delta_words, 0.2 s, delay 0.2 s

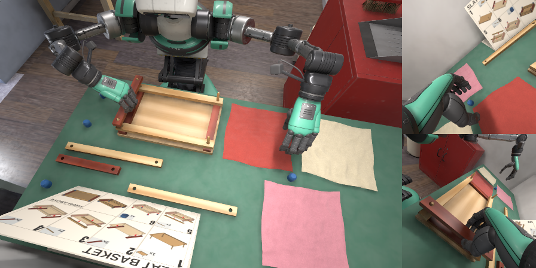R -266 617 464, -1 100 0, 99 1 -11, 22, tips 15 28 124, 21 65 125, 4 64 125, -13 62 121, -28 62 109. L 255 550 291, 0 100 0, 24 0 97, 59, tips 15 -10 124, 21 -84 126, 4 -84 125, -13 -85 122, -28 -87 109. Base. Camera 1511, 1 88 48, 100 -1 0

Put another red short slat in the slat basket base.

R down 4 away 1 close 15t500525492i500485495m501493497r501495499 L right 0 open 1t500500500i500500500m500500500r500500500l500500500
